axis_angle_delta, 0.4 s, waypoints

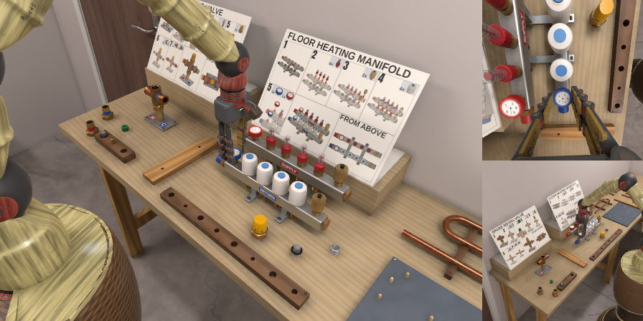R 529 -234 114, 0 0 -100, -94 35 0, 38. Base. Camera -201 -558 760, 70 29 -65, 38 -92 0

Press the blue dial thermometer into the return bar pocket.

position: -0.1 0.1 -1.4; rotation: -0.84 0.42 0.34 0.1; gripper: 0.0
base: 0.0 0.0 0.0
